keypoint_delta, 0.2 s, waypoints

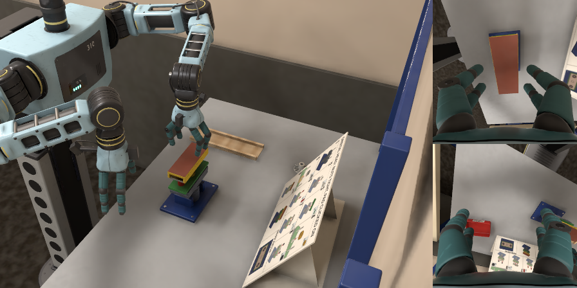R -214 736 745, 0 100 0, 3 0 100, 112, tips 19 -66 131, 19 66 131, -19 66 131, -19 -66 131. L -70 816 1006, -1 100 1, 85 1 -52, 69, tips 19 43 131, 19 -43 131, -19 -43 131, -19 43 131. Base. Camera 1035, 1 63 78, 100 -1 0

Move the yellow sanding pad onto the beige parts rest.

R501500500t500500500i500500500m500500500r500500500 L499510494506499504498501488t500500500i500500500m500500500r500500500 B499500500
